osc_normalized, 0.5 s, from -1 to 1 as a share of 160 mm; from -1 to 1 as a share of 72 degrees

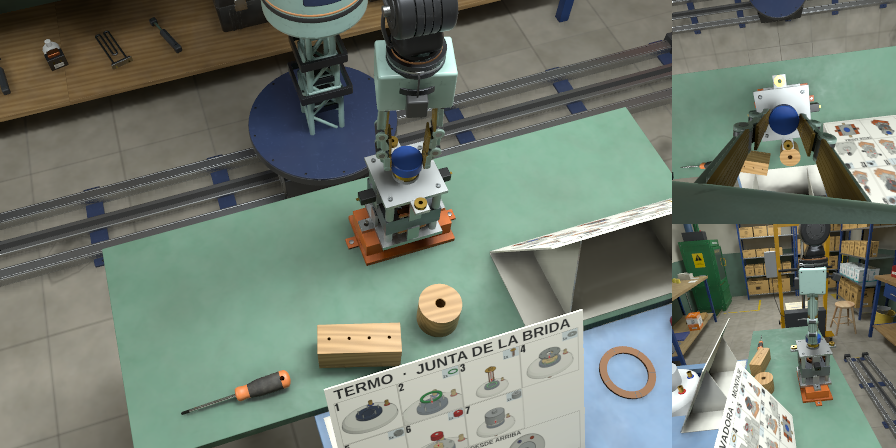R 805 -48 254, 0 0 -100, 26 97 0, 57. Base. Camera 1534 -377 1286, -52 14 -85, 30 95 -3

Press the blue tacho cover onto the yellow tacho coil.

[0.002, 0.000, -0.075, 0.000, 0.000, 0.000, 0.48, 0.000, 0.000, 0.000]
